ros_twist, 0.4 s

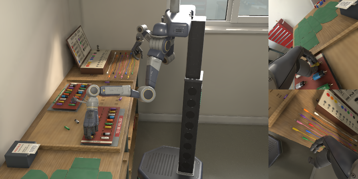R 343 -378 135, -43 0 -90, 90 0 -43, 20, tips 15 30 124, 24 64 125, 6 64 125, -10 40 66, -21 39 59. L 378 629 54, 0 0 -100, 20 -98 0, 7, tips 15 -35 124, 24 -58 126, 6 -58 125, -10 -42 59, -21 -41 53. Base. Camera -183 1812 965, 23 -87 -44, -97 -25 -1

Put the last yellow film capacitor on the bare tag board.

right_twist: {linear: {x: 0.000, y: 0.000, z: 0.000}, angular: {x: 0.00, y: 0.00, z: 0.00}}
right_gripper: {position: 0.020}
right_thumb: {thumb_x: 0.000, thumb_y: 0.000, thumb_z: 0.000}
right_index: {index_x: 0.000, index_y: 0.000, index_z: 0.000}
right_middle: {middle_x: 0.000, middle_y: 0.000, middle_z: 0.000}
right_ring: {ring_x: 0.000, ring_y: 0.000, ring_z: 0.000}
right_little: {little_x: 0.000, little_y: 0.000, little_z: 0.000}
left_twist: {linear: {x: 0.000, y: 0.000, z: -0.005}, angular: {x: 0.00, y: 0.00, z: 0.00}}
left_gripper: {position: 0.000}
left_thumb: {thumb_x: 0.000, thumb_y: 0.000, thumb_z: 0.000}
left_index: {index_x: 0.000, index_y: 0.000, index_z: 0.000}
left_middle: {middle_x: 0.000, middle_y: 0.000, middle_z: 0.000}
left_ring: {ring_x: 0.000, ring_y: 0.000, ring_z: 0.000}
left_little: {little_x: 0.000, little_y: 0.000, little_z: 0.000}
cmd_vel: {linear: {x: 0.000, y: 0.000}, angular: {z: 0.000}}
